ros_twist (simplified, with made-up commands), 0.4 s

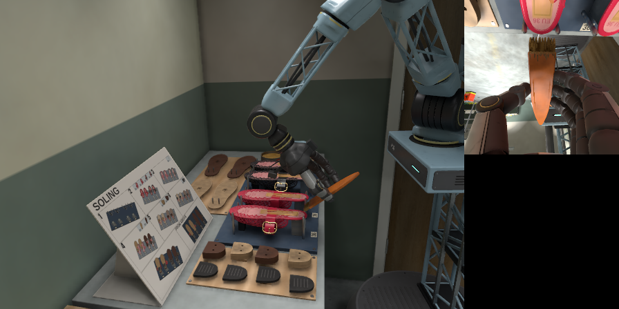R 439 208 155, -65 2 -76, -12 -99 7, 37, tips 0 -31 175, 30 29 178, 0 29 178, -30 29 178. Camera 593 1146 604, 12 -94 -33, -99 -10 -6

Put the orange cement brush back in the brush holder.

twist: {linear: {x: 0.006, y: -0.124, z: 0.001}, angular: {x: -0.03, y: -0.13, z: 0.00}}
gripper: {position: 0.022}
thumb: {thumb_x: 0.000, thumb_y: 0.000, thumb_z: 0.000}
index: {index_x: 0.000, index_y: 0.000, index_z: 0.000}
middle: {middle_x: 0.000, middle_y: 0.000, middle_z: 0.000}
ring: {ring_x: 0.000, ring_y: 0.000, ring_z: 0.000}
